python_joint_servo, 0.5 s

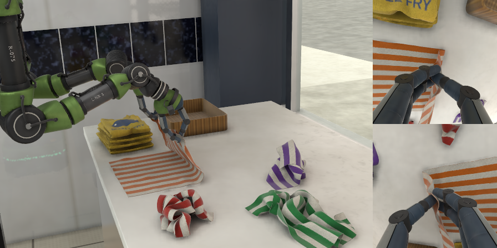R joints -16 -6 114 -18 -57 -157, 523 -135 160, 23 1 -97, -97 8 -22, 0, tips 0 -5 146, 12 5 148, -12 4 147. L joints -18 -8 115 -23 -58 -151, 511 129 159, 23 0 -97, 97 12 23, 0, tips 0 2 144, 12 1 146, -12 -3 148. Torso joints 751. Base. Camera 147 -1485 644, 27 91 -30, 95 -30 -5
right.servo_j([-0.274, -0.110, 1.985, -0.316, -0.999, -2.732])
right.gripper.move(0.000)
right.move_thumb(0.000, -0.005, 0.146)
right.move_index(0.012, 0.005, 0.148)
right.move_middle(-0.012, 0.004, 0.147)
left.servo_j([-0.317, -0.134, 2.005, -0.394, -1.021, -2.636])
left.gripper.move(0.000)
left.move_thumb(0.000, 0.002, 0.144)
left.move_index(0.012, 0.001, 0.146)
left.move_middle(-0.012, -0.003, 0.148)
torso.move(0.751)
base.move(0.000, 0.000, 0.000)

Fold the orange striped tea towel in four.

right.servo_j([-0.302, -0.243, 1.990, -0.360, -0.903, -2.654])
right.move_thumb(0.000, 0.020, 0.130)
right.move_index(0.012, -0.019, 0.136)
right.move_middle(-0.012, -0.015, 0.136)
left.servo_j([-0.371, -0.258, 2.000, -0.460, -0.946, -2.521])
left.move_thumb(0.000, -0.019, 0.130)
left.move_index(0.012, 0.018, 0.136)
left.move_middle(-0.012, 0.019, 0.136)
